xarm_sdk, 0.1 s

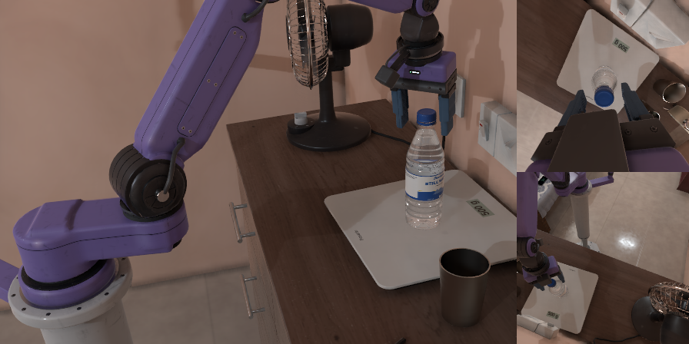R 529 -288 223, 17 0 -98, 0 -100 0, 66. Camera -357 -639 660, 68 55 -48, 58 -81 -10
arm.set_servo_cartesian([529.4, -288.5, 223.2, 179.8, -10.0, 0.0])
arm.set_gripper_position(598)

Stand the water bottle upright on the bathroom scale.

arm.set_servo_cartesian([526.3, -287.9, 239.2, 179.8, -10.0, 0.0])
arm.set_gripper_position(742)
